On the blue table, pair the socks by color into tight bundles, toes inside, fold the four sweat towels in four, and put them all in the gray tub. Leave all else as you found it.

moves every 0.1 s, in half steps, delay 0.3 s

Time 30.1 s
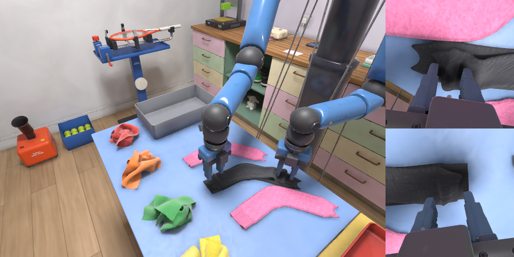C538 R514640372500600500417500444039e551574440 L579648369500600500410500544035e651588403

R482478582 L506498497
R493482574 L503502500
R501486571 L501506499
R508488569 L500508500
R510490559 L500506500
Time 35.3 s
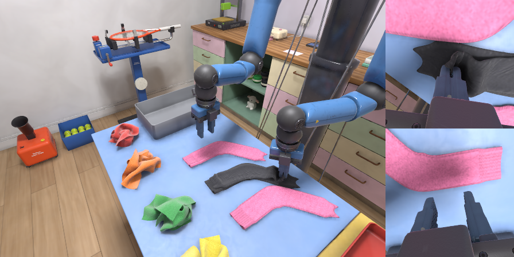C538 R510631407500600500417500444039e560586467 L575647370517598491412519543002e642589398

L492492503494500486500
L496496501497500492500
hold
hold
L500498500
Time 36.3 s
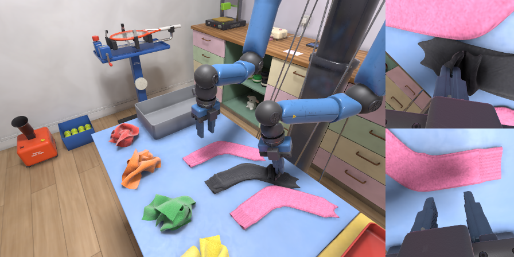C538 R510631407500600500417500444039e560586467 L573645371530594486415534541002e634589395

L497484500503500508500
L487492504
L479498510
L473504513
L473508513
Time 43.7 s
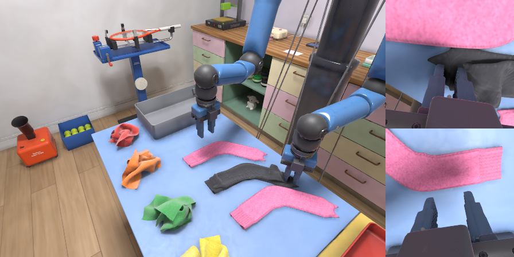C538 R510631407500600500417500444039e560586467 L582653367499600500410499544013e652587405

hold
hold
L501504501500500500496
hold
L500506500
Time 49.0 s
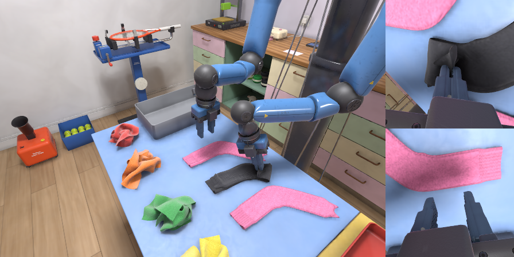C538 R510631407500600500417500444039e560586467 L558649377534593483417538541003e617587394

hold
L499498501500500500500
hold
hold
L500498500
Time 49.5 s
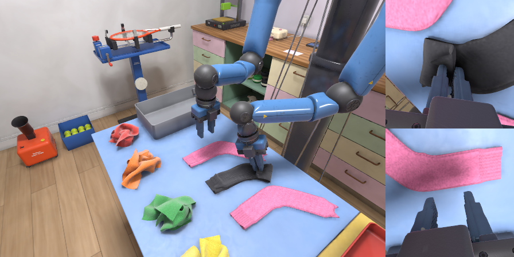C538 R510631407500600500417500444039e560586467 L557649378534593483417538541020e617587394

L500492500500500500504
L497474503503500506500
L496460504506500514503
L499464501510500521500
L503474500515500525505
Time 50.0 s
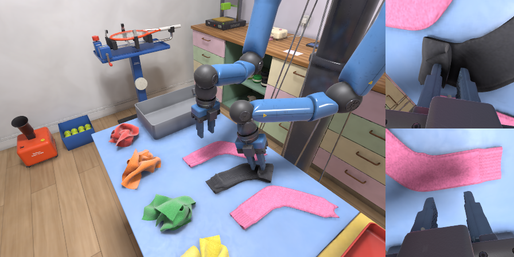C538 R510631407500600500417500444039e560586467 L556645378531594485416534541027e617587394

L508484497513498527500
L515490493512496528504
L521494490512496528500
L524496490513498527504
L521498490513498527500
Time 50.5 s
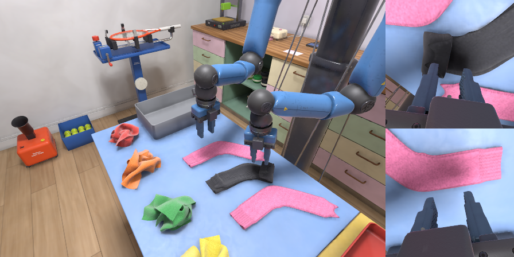C538 R510631407500600500417500444039e560586467 L558640377509600495410510543036e631589395

L518498493513498527503
L518502493512496525500
L515508493509496525504
L514512494509496525500
L513514493510494524503
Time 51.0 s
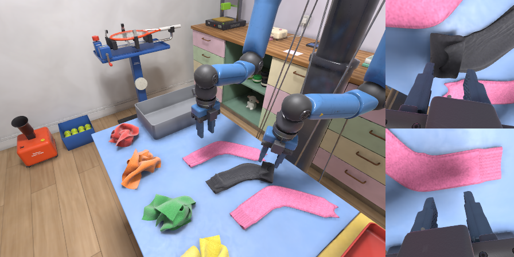C538 R510631407500600500417500444039e560586467 L564639375483598508410481539043e647588401

L511514494507496521500
L510510496506498517500
L506506497504498510500
L501502499
hold
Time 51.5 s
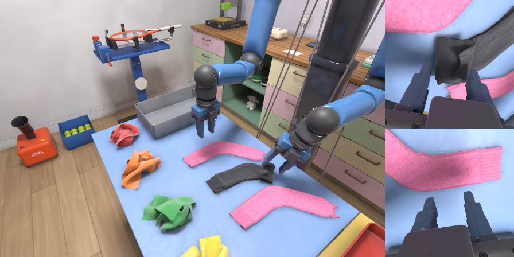C538 R510631407500600500417500444039e560586467 L567642373462591515415459534050e656586409

hold
L497506500501492504500
L492514500504486510500
L490516502503486511500
L492516500503488508500
L494516500
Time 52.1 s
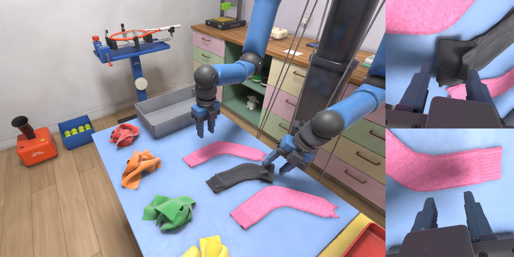C538 R510631407500600500417500444039e560586467 L566644373457589514416454528050e657585411

L494514500500498503497
L496510501
L499508501
L500506500
L500504500500500500487
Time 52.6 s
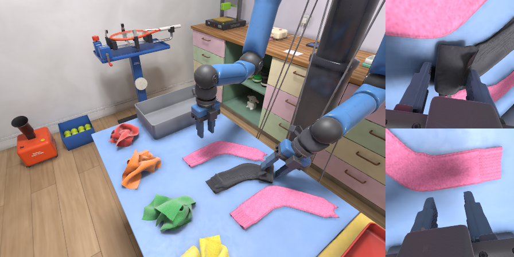C538 R510631407500600500417500444039e560586467 L565648373452587513416450523050e657585411

L499504501
L497502500500500500493
L499504499
L500504500500500500492
L500504500
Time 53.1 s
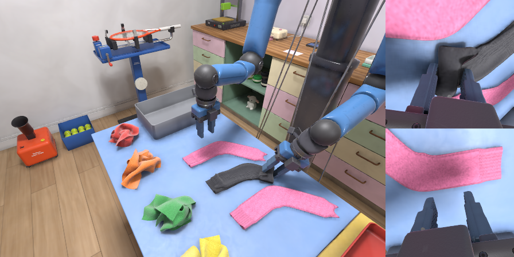C538 R510631407500600500417500444039e560586467 L564650373452587513416450522027e657585411

L500504500500500500492
L500504500
L503506500
L503506500499500499494
hold
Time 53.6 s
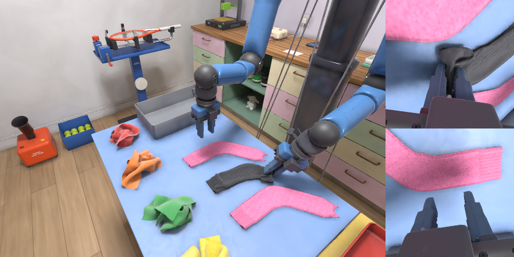C538 R510631407500600500417500444039e560586467 L564651373452587513416450522013e657585411

L503506500501500499500
hold
L501506501500500497496
hold
hold
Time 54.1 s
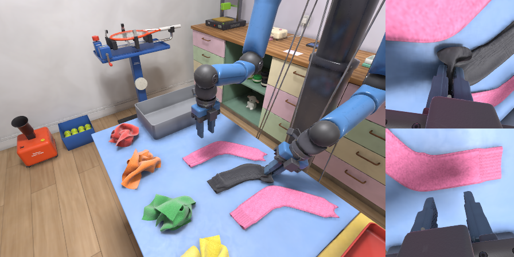C538 R510631407500600500417500444039e560586467 L564651373451586513417449522010e657585411

hold
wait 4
L501502501498500490500
L501496501497498483500
L499492501497498477500
L497490500495498473500
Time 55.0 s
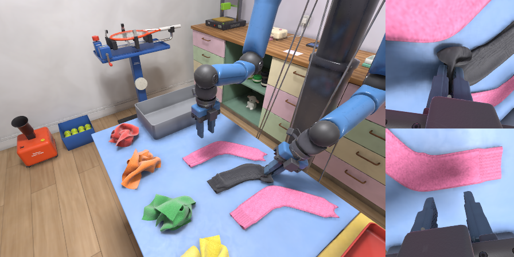C538 R510631407500600500417500444039e560586467 L564650373453588512415452523009e657586410

L497488500492496473500
L497486500492496473500
L497488500495496473500
L496490501497496472495
L493490502495496470500
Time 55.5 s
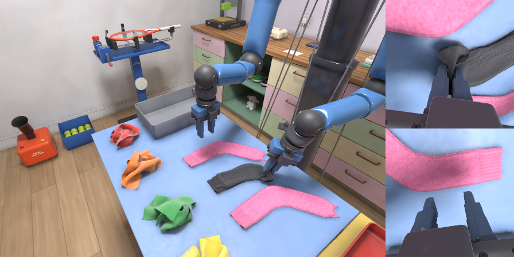C538 R510631407500600500417500444039e560586467 L563647373475597506406474522009e651588403

L490490502494496472500
L490492502495496470500
L490494502494496469500
L489496503494494469500
L489498503495494470500
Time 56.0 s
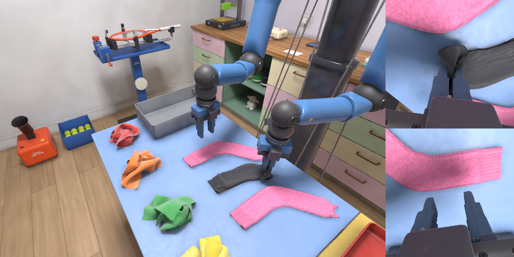C538 R510631407500600500417500444039e560586467 L561645374502600501402502519008e637589396

L487500502495494470500
L487502502495494470500
L487506502497494472500
L487508502498494476500
L490508502498496484500
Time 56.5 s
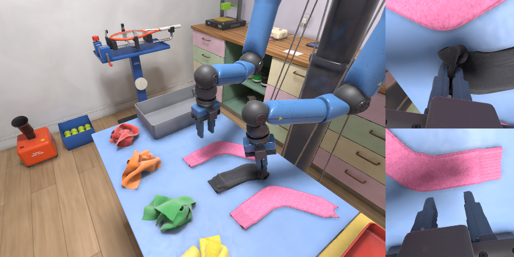C538 R510631407500600500417500444039e560586467 L558645374533594496406533512008e618587392

hold
hold
L501500499500500500500
hold
L500500500
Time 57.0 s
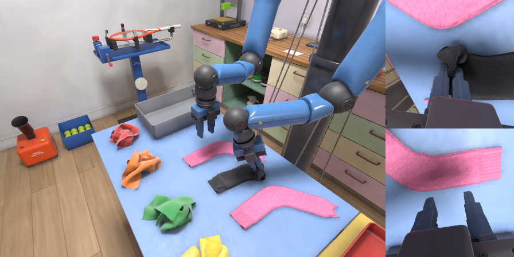C538 R510631407500600500417500444039e560586467 L556646374542591496410542509008e610585391

L497500500
L486504500500494500500
L475506500499488501506
L473506502499488501500
L477506500499492501510
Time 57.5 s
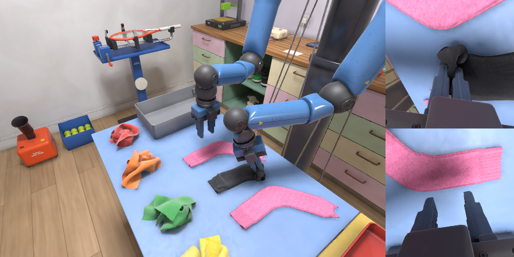C538 R510631407500600500417500444039e560586467 L555647374542591497410542508008e608585391

L486502500
L494500500500498500510
L494500500
L492498500
L487496502
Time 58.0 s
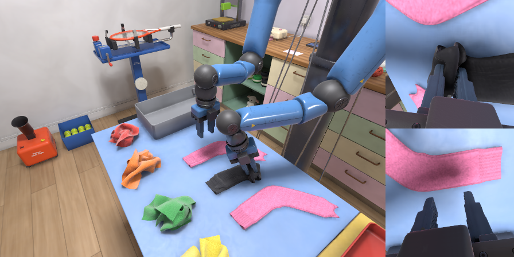C538 R510631407500600500417500444039e560586467 L549648374541591499409541501028e603583390

L483492503501498501500
L477480503500496508500
L475470500499494516504
L480470500500494523500
L489472500501496528508
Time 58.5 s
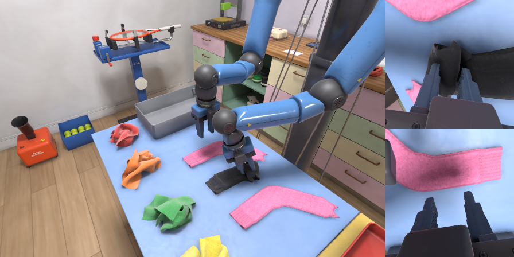C538 R510631407500600500417500444039e560586467 L544645375537593500407537499028e601582389

L501480501499496530500
L510486501498496531505
L514490500498498531500
L518492498499498530504
L518496498499498530500
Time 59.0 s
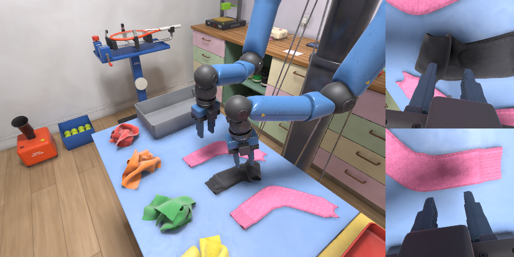C538 R510631407500600500417500444039e560586467 L543639375510599500401510495040e613586391

L518498498498498531503
L517500500499498530500
L516502498498496528503
L516506498496496530500
L517510500498498531500
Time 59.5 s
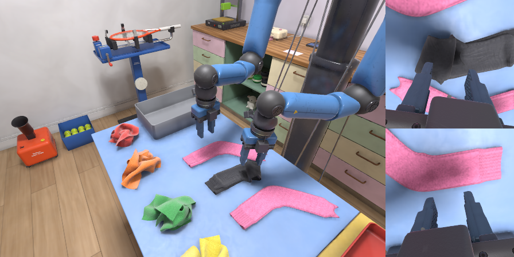C538 R510631407500600500417500444039e560586467 L548638375484599499402484493047e634589395

L518510498498498528500
L517510500498498526505
L513510498498498523500
L510508498497498517500
hold
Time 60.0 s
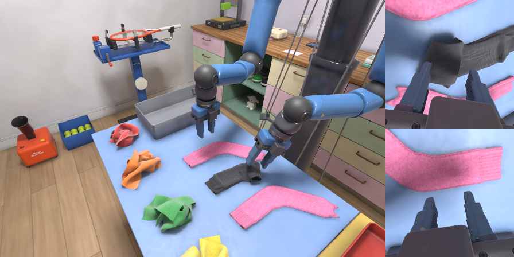C538 R510631407500600500417500444039e560586467 L553641374456590496411456492055e653587402

L501500501500500503500
hold
L500500500
hold
L501506499501510496500
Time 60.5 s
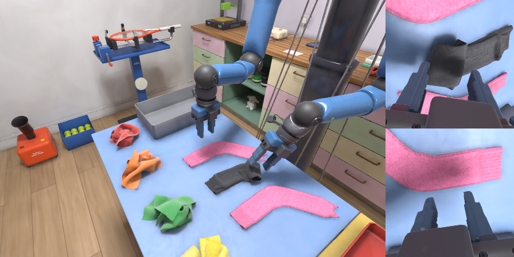C538 R510631407500600500417500444039e560586467 L554641374450587495414450491055e658586404

L501514496501520493500
L501518496500522492500
L500518497500520492500
L499520499500512494500
L497522500
L497518500
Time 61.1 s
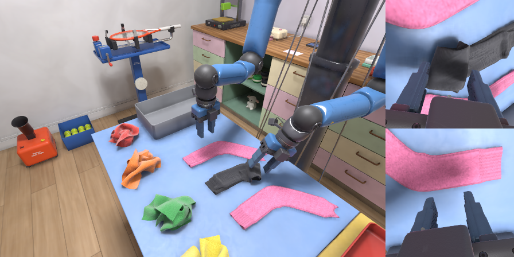C538 R510631407500600500417500444039e560586467 L554645373455590502411455505055e653587404

L497514500500500500492
L497508500
L497504500500500500484
L497506500
L497504500500500500490
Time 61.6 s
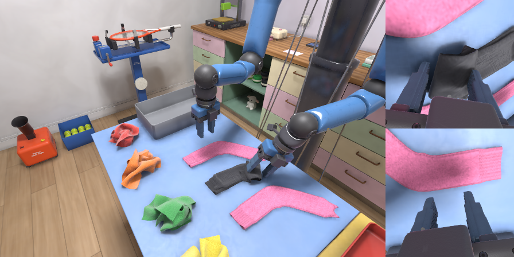C538 R510631407500600500417500444039e560586467 L553649373456590503410456506055e652587403

L497502500
L497502500500500500490
L499504501
L499504501500500500490
L497504500
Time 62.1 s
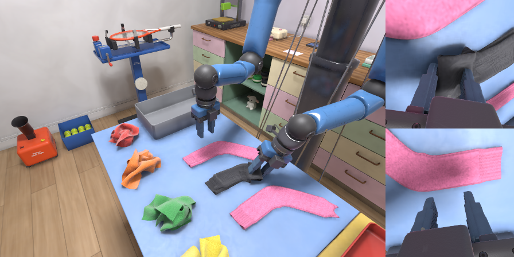C538 R510631407500600500417500444039e560586467 L552650373457590503410456506024e651588402

L499506499
hold
hold
L500504500500500500494
hold
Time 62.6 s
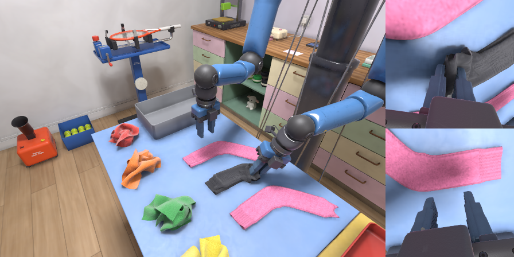C538 R510631407500600500417500444039e560586467 L552651373456590503410456506015e651588402

hold
L501506501500500497495
hold
L501506499
L501504499501500499495
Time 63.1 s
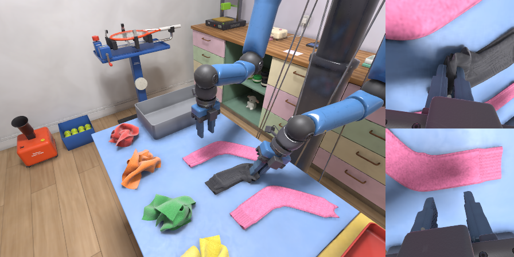C538 R510631407500600500417500444039e560586467 L551651373456590503411456506010e651588402

L501504501500500500495
hold
hold
L501500499501498490500
L500494500500496483500
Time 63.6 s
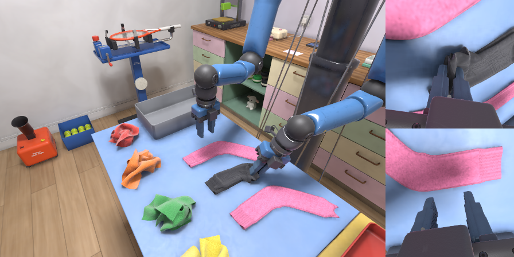C538 R510631407500600500417500444039e560586467 L551651374455589503411455506009e651588402

L499490501498496479500
L497486500500496475500
L497484500499496472500
L496484501498494473500
L494484503500492475500
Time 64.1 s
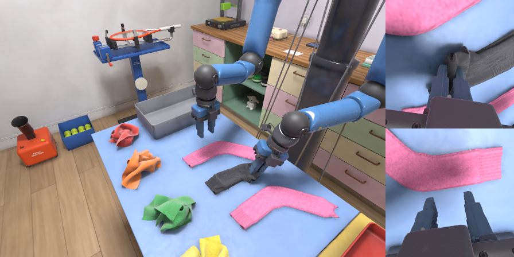C538 R510631407500600500417500444039e560586467 L551649374467594502406467504009e644589399

L492484503502490474500
L489486503502488472500
L486486503502488472500
L483488503502488472500
L482490502502488472500
